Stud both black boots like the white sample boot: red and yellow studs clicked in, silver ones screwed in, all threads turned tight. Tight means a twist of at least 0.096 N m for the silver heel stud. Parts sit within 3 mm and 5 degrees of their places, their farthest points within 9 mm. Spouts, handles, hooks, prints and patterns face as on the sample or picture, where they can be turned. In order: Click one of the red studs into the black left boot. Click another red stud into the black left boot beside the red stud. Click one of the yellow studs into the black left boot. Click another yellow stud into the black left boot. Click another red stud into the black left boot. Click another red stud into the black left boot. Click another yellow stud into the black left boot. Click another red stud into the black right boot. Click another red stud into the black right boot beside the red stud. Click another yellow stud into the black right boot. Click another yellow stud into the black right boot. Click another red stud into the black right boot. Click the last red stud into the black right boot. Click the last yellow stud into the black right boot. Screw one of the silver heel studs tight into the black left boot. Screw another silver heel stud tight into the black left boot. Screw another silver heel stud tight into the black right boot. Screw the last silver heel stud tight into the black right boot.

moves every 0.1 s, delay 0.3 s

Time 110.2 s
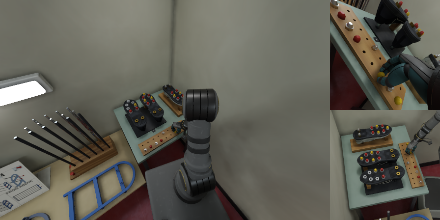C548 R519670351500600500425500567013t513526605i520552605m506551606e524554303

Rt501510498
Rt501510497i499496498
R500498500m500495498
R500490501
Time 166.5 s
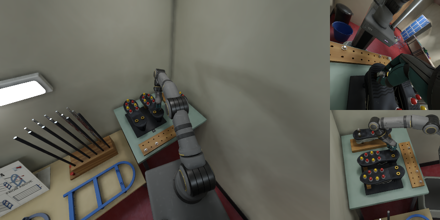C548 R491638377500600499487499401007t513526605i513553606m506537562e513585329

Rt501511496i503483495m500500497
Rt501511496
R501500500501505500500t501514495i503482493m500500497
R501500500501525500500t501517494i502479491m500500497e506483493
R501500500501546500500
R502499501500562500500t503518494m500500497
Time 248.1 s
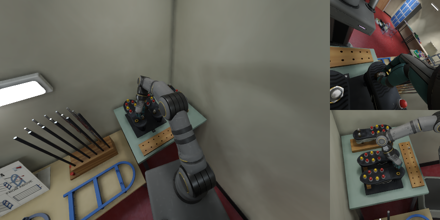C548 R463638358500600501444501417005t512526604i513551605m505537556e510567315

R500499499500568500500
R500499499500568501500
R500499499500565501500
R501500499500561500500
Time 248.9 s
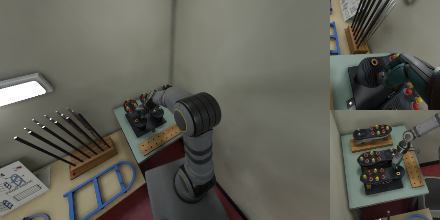C548 R464639358501600499417502556005t510527604i513551606m505538553e519549289

R499500498500532500500
R499500499500535500500e479502484
R499500499500538500500
R498499500501541499500
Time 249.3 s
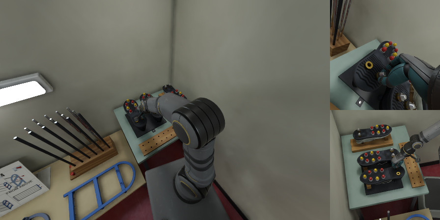C548 R464639358500600499448501586005t511528604i513552606m505538552e516549283

R498499500501547499500t507517494
R498499500501556499500
R499499500501564499500
R498499500501567499500
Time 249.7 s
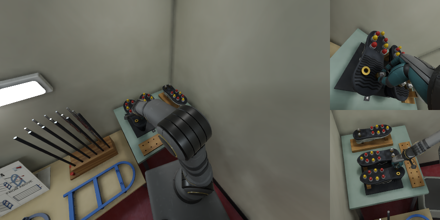C548 R464638358500600498494502600004t511528604i513552606m505538552e507550278

R498499500501568499500
R498499500500568500500
R498500500500568500500
R498500501500568500500
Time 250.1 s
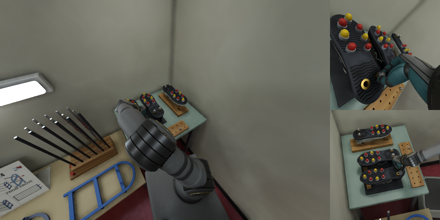C548 R464638358499600500566501575005t513527604i513552606m505538552e489560277

R499500501499568500500
R499500501499567500500t503516494i503482493
R499499501499551500500t501507498i501492498
Rt500499500i501500500
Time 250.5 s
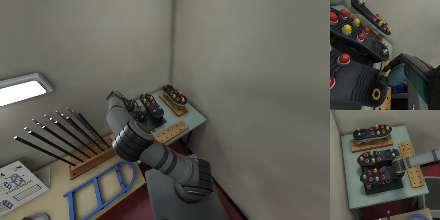C548 R464638358499600501600501503005t513528604i513552606m505538552e478575289

R500499500499510500500i500501500
Rt501498500i500501500
Rt500498500i499501499
R501499501t500496500i500503499
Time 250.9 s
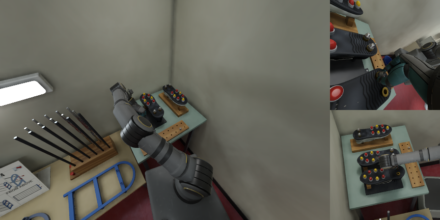C548 R463638358500600501591501459007t513526604i513554606m505538552e477582299

R501498501500484500500t500496500i500504499m500499504
R501498501500462500500i500503500m500500505
R500499500500443500500t500498500i500501500m500500505
R500499499500434500500i500499500m500500505
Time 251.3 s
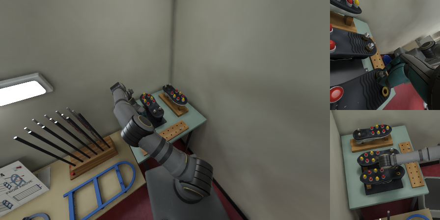C548 R464638358499600500592501462012t513523604i513557605m505537553e477581298

R501499500500432500500m500499505
R501499500501431500500
R501500500501431500500m500500502e538460468
R500500500501432500500
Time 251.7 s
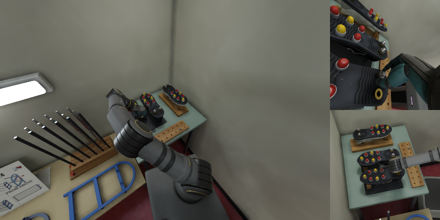C548 R464638358499600499595501532013t513521604i513558605m505536560e480569284

R501500500500432499500m500501501
R501500500500433500500
R500500500500438500500m500500501
R500500500500447501500
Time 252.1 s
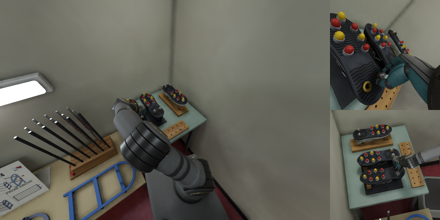C548 R464638359500600499541501591013t513521604i513558605m505536562e495556276

R500499500500454501500
R500499501500459501500
R501499501500463500500
R501499502501466500500
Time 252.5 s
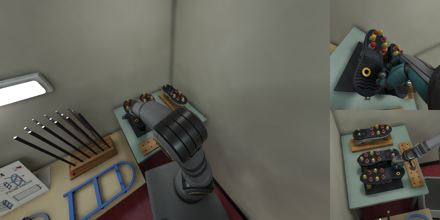C548 R463638358501600499474501597013t513521604i513558605m505536563e511549280

R501499501500467500500
R501499501500464500500e512501518
R500499501500457500500
R500499501500449501500
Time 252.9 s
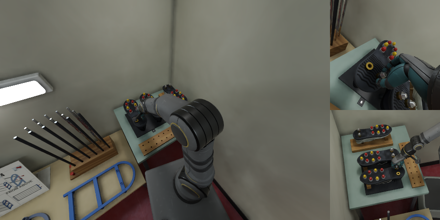C548 R464638358501600499437501577013t513521604i513558605m505536563e517549284

R499499502500441501500
R500499501500436501500
R501500501500433501500
R502500501499432500500
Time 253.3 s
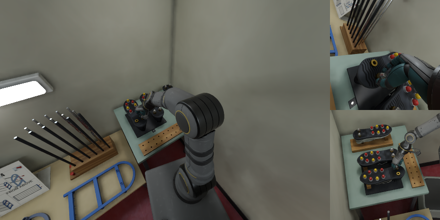C548 R463638358501600500405501531013t513521604i513558605m505536563e520551293

R501500501499432500500
R501500501499433500500
R501501500500433500500
R501501500500433500500
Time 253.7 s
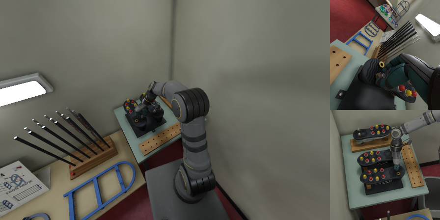C548 R463638358501600501412501452014t513521604i513558605m505536563e517560309

R501501500500433499500
R501500500500435499500t500502500i500498500
R500500499500453499500t499505500i500495500
R500499499500474500500
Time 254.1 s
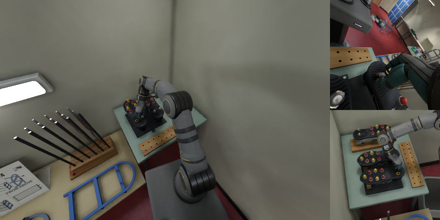C548 R463638358500600501474501403014t513521604i513558605m505536563e509573320

Rt499504500i500495500
R501499500t500504500i500495500
Rt500499500i500497500
Rt501507498i501494498m500500499
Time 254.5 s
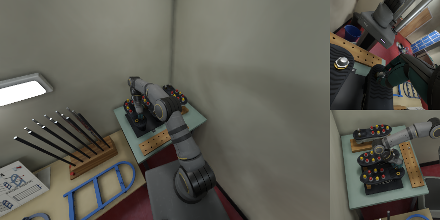C548 R463638358500600501517501401008t512525605i513553605m505536563e503579322

Rt501514495i502487495m500500497
R501500501500503500500t502522492i503481492
R501499500500520500500t504531485i506472484m500500497
R501499500500541500500t505534482i507468481m500500497
R501499500500558500500t505534482i507468481
R501499500500565500500m500500497e527464481
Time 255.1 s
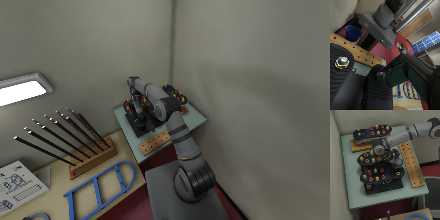C548 R463639358500600501515501401005t513527604i513551605m506537560e504579322

R501499500500566501500
R500499500500567501500m500500497
R500499500500566501500
R500499500500566500500
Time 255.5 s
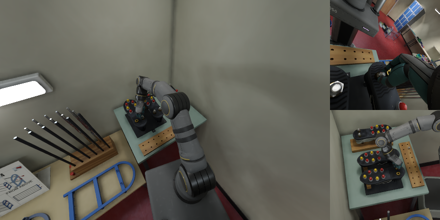C548 R463639358501600501451501413004t511527604i513550605m506537557e513567317

R500499499500566500500t509535481m500501498
R500499500500566500500
R500499499500566501500
R501499499500564500500
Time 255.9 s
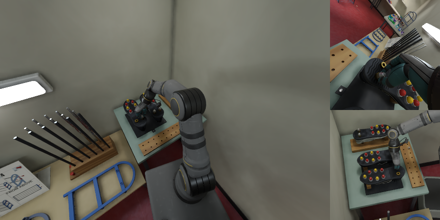C548 R463639358501600500403501474004t508527604i514550605m506537555e519555303

R501499499500555500500
R500499499501543500500t512534482
R500499499501535500500
R500499499501531500500
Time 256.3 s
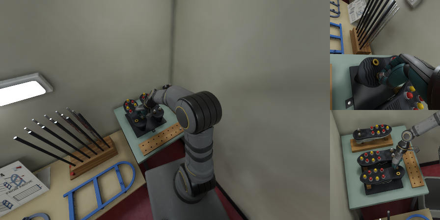C548 R464639358501600499414502551004t508528603i514550605m506538553e520549289

R499500498500531500500
R499499498500532500500
R499499499500533499500t512534481e480502488
R499499499501534499500
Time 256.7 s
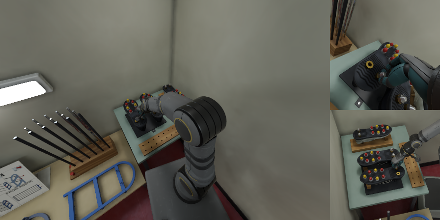C548 R464639358500600499444501583004t509528604i514551605m506538553e517549284

R499499500501542498500
R499499500501553499500
R498499500501562498500t512533482
R498499500501564499500
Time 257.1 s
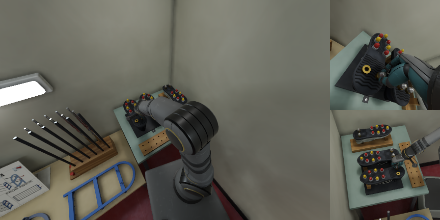C548 R464639358499600499481501598003t509528604i514551605m506538553e510550280

R497499500500556499500
R497499500500545499500
R497499500500536499500
R497499501500532499500
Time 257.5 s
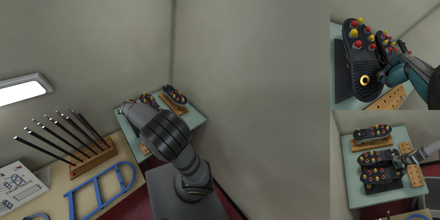C548 R464639358499600499550501587004t514528604i513551605m506538553e495556280

R498499501500530499500
R498499501500530499500
R498499500500525500500
R498499500499519500500
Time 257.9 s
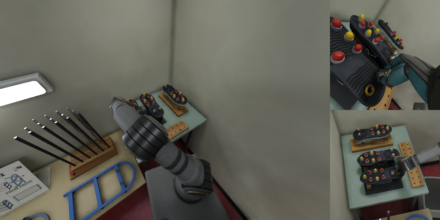C548 R464639358499600500583501556004t512528604i514551605m506538553e487563284

R499499500499513500500
R499499500499511499500
R499499499500510499500
R499499499500510499500t515533481i506468481
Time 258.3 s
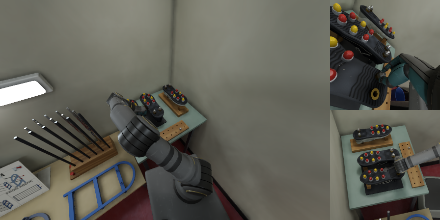C548 R464639358499600500595501530003t509529603i514551605m506538553e483568287

R499499499500510500500
R499499500499510500500
R501500500500499500500
hold
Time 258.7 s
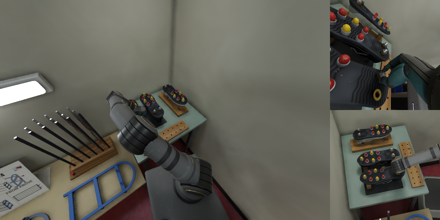C548 R464639358500600500598500518003t508529603i514551605m506538553e482570289

Rt517533481
R500499500
hold
Rt514527488i504475488
